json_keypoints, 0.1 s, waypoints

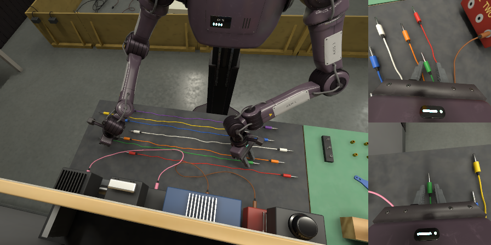R 422 -521 877, -1 -57 -82, -100 0 1, 24. L 429 157 880, 34 46 -82, 88 -47 10, 32. Base. Camera 702 -17 1731, -43 -15 -89, -18 98 -7
{"right": {"points": [422.5, -452.5, 975.5, 443.6, -521.1, 876.9, 399.9, -521.1, 877.2]}, "left": {"points": [388.2, 101.0, 978.1, 452.4, 144.5, 882.9, 406.4, 169.1, 877.4]}, "base": [0.0, 0.0, 0.000]}

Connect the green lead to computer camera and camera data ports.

{"right": {"points": [422.9, -451.9, 963.7, 443.9, -520.7, 865.1, 400.1, -520.5, 865.4]}, "left": {"points": [386.7, 100.4, 965.9, 451.9, 143.7, 871.3, 406.2, 168.8, 865.8]}, "base": [0.2, -0.1, 0.000]}
